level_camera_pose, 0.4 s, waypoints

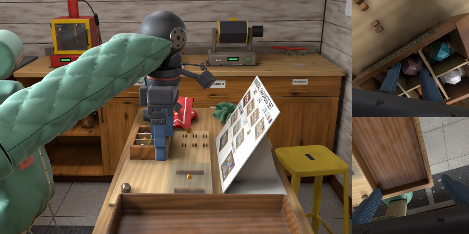R -26 313 735, 0 100 0, -10 0 -100, 110. L -69 574 1390, 0 100 0, -74 0 -67, 35. Camera 628, 0 34 94, 100 1 0
R494578434500600500490500400110 L483643598500600500426500433035

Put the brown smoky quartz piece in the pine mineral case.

R493578433500600500490500400110 L481629591500600500426500433035
